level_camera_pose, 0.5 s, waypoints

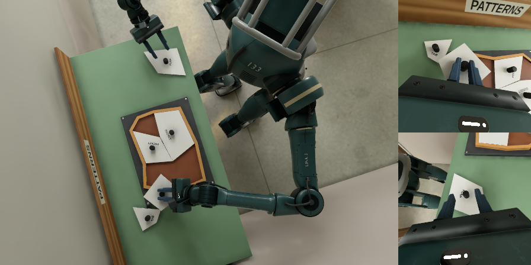R -135 1080 438, 44 68 -58, -79 -1 -61, 46. L -121 1067 -99, -77 64 -3, -4 0 100, 18. Base. Camera 1154, 1 99 11, 100 -1 0
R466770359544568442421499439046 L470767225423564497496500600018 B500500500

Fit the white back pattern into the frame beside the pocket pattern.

L468768235433564536548501588000
